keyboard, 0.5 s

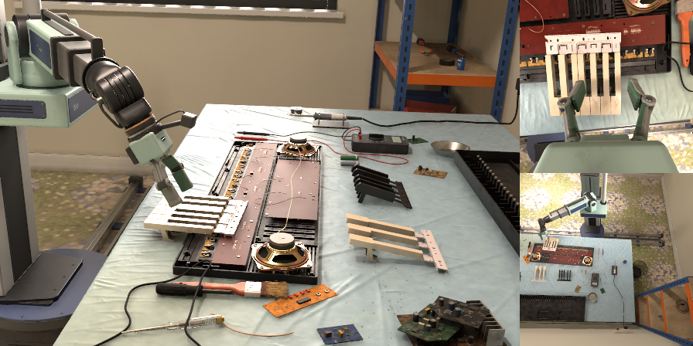R -145 455 1117, 49 87 -7, -14 0 -99, 70. Base. Camera 1228, 1 34 94, 100 -2 0

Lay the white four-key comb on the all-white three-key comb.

> d3 f36
